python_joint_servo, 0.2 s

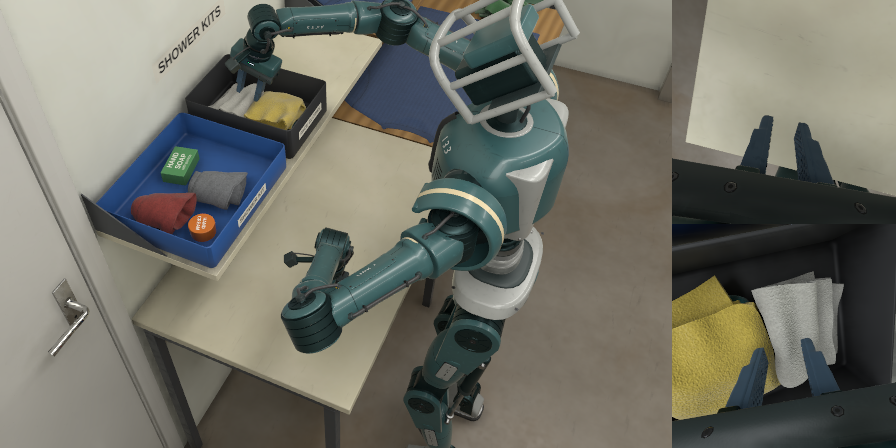R joints 105 7 -95 48 -86 85 -49, 642 -60 1201, 28 2 -96, 96 1 28, 36. L joints 89 63 -123 134 -124 65 -96, 313 241 929, 13 1 -99, 8 -100 0, 24. Torso joints 501. Base. Camera -107 1062 2255, 28 -59 -76, -91 -41 -1
right.servo_j([1.838, 0.120, -1.664, 0.842, -1.505, 1.482, -0.856])
right.gripper.move(0.036)
left.servo_j([1.554, 1.105, -2.153, 2.340, -2.160, 1.143, -1.670])
left.gripper.move(0.024)
torso.move(0.501)
base.move(0.000, 0.000, 0.000)

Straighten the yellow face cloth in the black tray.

right.servo_j([1.818, 0.058, -1.664, 0.704, -1.500, 1.486, -0.933])
